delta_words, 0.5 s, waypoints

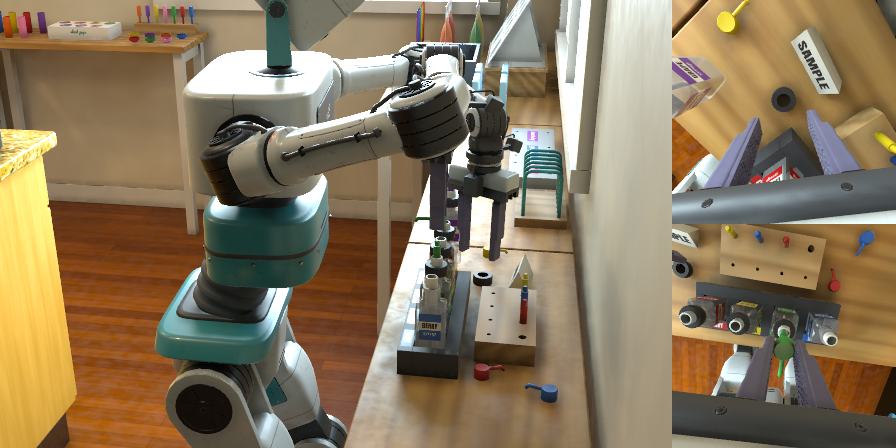R 160 582 1422, 0 100 0, -19 0 -98, 25. L 267 736 1639, -1 100 0, 75 1 -66, 58. Base. Camera 815, -1 38 92, 100 2 0

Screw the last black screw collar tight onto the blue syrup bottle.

R right 0 tipaway 0 close 10 L right 11 down 39 away 11 ccw 18 tipright 1 B500500500
